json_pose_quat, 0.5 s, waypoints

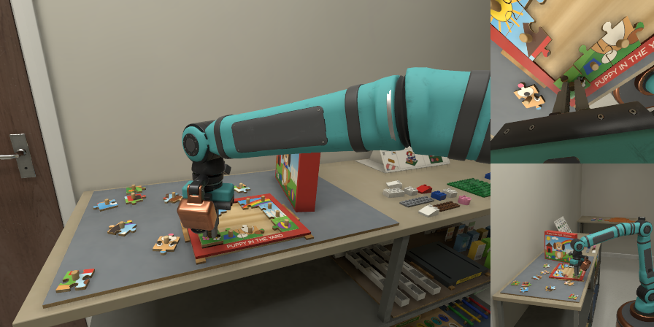R 476 510 47, 0 0 -100, -16 -99 0, 10. Camera -70 429 400, 95 0 -31, 0 -100 1
{"arm": {"position": [0.476, 0.510, 0.047], "rotation": [0.001, 0.997, -0.078, -0.001], "gripper": 0.010}}

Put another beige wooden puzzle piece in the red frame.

{"arm": {"position": [0.477, 0.510, 0.037], "gripper": 0.000}}
